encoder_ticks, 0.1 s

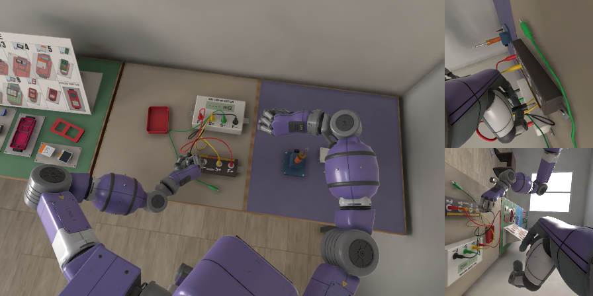R joints 114 13 -77 42 140 -73 -137, 645 64 286, 46 66 -59, -78 61 8, 10, tips 18 29 106, 17 65 108, 6 43 74, -10 40 66. L joints 91 70 -116 125 -44 -57 40, 488 258 68, 83 45 -32, -48 88 0, 1, tips 19 -34 106, 19 -55 108, 6 -45 63, -10 -43 56. Torso joints 421. Base. Camera 247 15 1068, 29 15 -94, 46 -89 1
3348,2195,1178,2530,3642,1213,492,10,18,29,106,17,65,108,6,43,74,-10,40,66,3084,2843,734,3475,1550,1401,2506,1,19,-34,106,19,-55,108,6,-45,63,-10,-43,56,421,0,0,2048

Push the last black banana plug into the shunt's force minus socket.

3348,2195,1178,2530,3642,1213,492,10,18,29,106,17,65,108,6,43,73,-10,41,65,3086,2845,736,3478,1558,1408,2511,1,20,-42,102,21,-48,104,6,-45,63,-10,-43,56,421,0,0,2048
